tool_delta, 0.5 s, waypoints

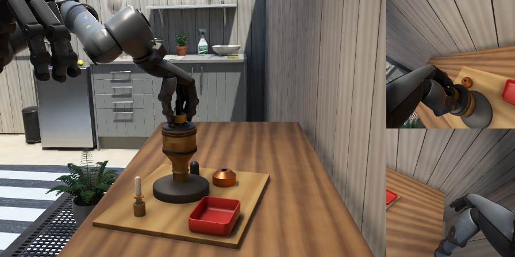R -199 47 500, 0 100 0, 89 0 -47, 96, tips 17 -13 122, 29 106 123, 6 107 125, -18 107 121. L -37 204 898, 0 100 -1, -74 0 -68, 27, tips 17 -25 123, 26 -69 124, 6 -69 124, -14 -64 121. Base. Camera 398, -1 25 97, 100 2 0

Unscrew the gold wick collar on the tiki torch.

R500500500500500500500t500500500 L498498499500499384485t503477493i499513496m500508497r500500500
